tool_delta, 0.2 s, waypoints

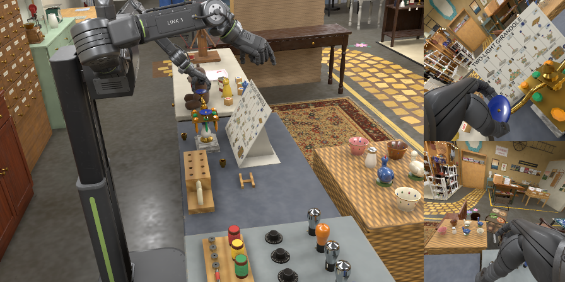R 107 338 1119, 17 87 45, 94 0 -35, 53, tips 12 -5 104, 12 84 105, 5 37 62, -8 34 55, -18 33 50. L -102 714 1933, 0 100 0, -100 0 -10, 51, tips 13 -7 104, 20 -70 105, 5 -71 105, -9 -36 47, -18 -35 42. Base. Camera 961, -3 46 89, 100 7 0

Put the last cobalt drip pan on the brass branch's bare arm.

R500500500500500500501t500500500i499499500m500500499l500500499 L500501504500500500485t501484499i499508499m500507499r500500500l500500500 B500500500
